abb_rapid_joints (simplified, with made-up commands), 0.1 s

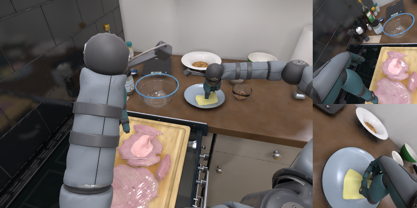R joints 88 22 -94 72 -127 89 -82, 584 -148 20, 0 -1 -100, 70 -71 1, 0, tips 18 35 106, 20 51 108, 7 44 66, -9 40 59, -21 40 53. L joints 113 72 -65 103 88 -103 30, 407 317 278, 0 0 -100, -100 0 0, 96, tips 15 12 123, 21 -106 124, 4 -106 125, -13 -107 122, -28 -104 102. Torso joints 728. Camera 47 389 594, 69 -34 -64, -48 -87 -5
T_ROB_R: MoveAbsJ [88.5,22.1,-94.5,72.5,-127.1,89.3,-82.2], v10, fine, tool0;
T_ROB_R: g_MoveTo 0.0;
T_ROB_R: Set_thumb [17.5,34.9,106.2];
T_ROB_R: Set_index [19.5,50.8,108.2];
T_ROB_R: Set_middle [6.5,43.9,65.7];
T_ROB_R: Set_ring [-9.5,40.3,58.8];
T_ROB_R: Set_little [-21.0,39.7,53.2];
T_ROB_L: MoveAbsJ [113.0,72.1,-64.8,102.8,88.3,-102.5,29.6], v10, fine, tool0;
T_ROB_L: g_MoveTo 96.0;
T_ROB_L: Set_thumb [15.1,12.0,123.1];
T_ROB_L: Set_index [21.1,-105.6,124.2];
T_ROB_L: Set_middle [4.0,-106.2,125.3];
T_ROB_L: Set_ring [-12.5,-106.9,121.5];
T_ROB_L: Set_little [-28.1,-104.4,102.2];
Set_torso [727.9];

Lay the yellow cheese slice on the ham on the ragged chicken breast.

T_ROB_R: MoveAbsJ [92.7,22.1,-92.8,73.5,-124.3,93.1,-84.2], v300, fine, tool0;
T_ROB_R: g_MoveTo 0.5;
T_ROB_R: Set_thumb [18.3,38.9,104.7];
T_ROB_R: Set_index [20.3,46.9,105.8];
T_ROB_R: Set_middle [6.5,44.9,64.7];
T_ROB_R: Set_ring [-9.6,41.2,58.2];
T_ROB_R: Set_little [-21.1,40.7,52.2];
T_ROB_L: MoveAbsJ [113.0,72.2,-64.7,102.9,88.4,-102.5,29.6], v10, fine, tool0;
